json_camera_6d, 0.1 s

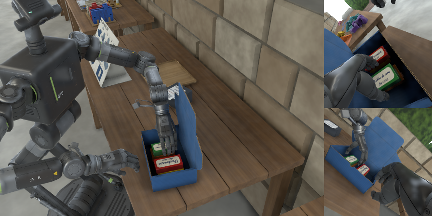R -122 217 1079, 43 58 69, 78 -62 3, 31, tips 15 24 124, 21 70 125, 4 69 126, -12 70 121, -27 72 110. L 6 157 1284, 6 79 61, -21 -58 78, 83, tips 15 2 125, 21 -95 126, 4 -97 126, -12 -96 122, -28 -97 106. Base. Camera 973, -6 -79 -61
{"right": {"position": [-0.122, 0.217, 1.079], "rotation": [-0.445, -0.525, 0.725, 0.785, -0.619, 0.034], "gripper": 0.031, "thumb": [0.015, 0.024, 0.124], "index": [0.021, 0.070, 0.125], "middle": [0.004, 0.069, 0.126], "ring": [-0.012, 0.070, 0.121], "little": [-0.027, 0.072, 0.110]}, "left": {"position": [0.006, 0.157, 1.284], "rotation": [-0.976, 0.175, -0.131, -0.211, -0.584, 0.784], "gripper": 0.083, "thumb": [0.015, 0.002, 0.125], "index": [0.021, -0.095, 0.126], "middle": [0.004, -0.097, 0.126], "ring": [-0.012, -0.096, 0.122], "little": [-0.028, -0.097, 0.106]}, "base": [0.000, 0.000, 0.000]}

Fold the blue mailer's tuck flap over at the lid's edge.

{"right": {"position": [-0.122, 0.217, 1.079], "rotation": [-0.445, -0.525, 0.725, 0.785, -0.618, 0.034], "gripper": 0.031, "thumb": [0.015, 0.024, 0.124], "index": [0.021, 0.070, 0.125], "middle": [0.004, 0.069, 0.126], "ring": [-0.012, 0.070, 0.121], "little": [-0.027, 0.072, 0.110]}, "left": {"position": [0.005, 0.135, 1.267], "rotation": [-0.976, 0.174, -0.132, -0.211, -0.585, 0.783], "gripper": 0.083, "thumb": [0.015, 0.003, 0.125], "index": [0.021, -0.096, 0.126], "middle": [0.004, -0.096, 0.126], "ring": [-0.012, -0.096, 0.122], "little": [-0.027, -0.097, 0.106]}, "base": [0.000, 0.000, 0.000]}
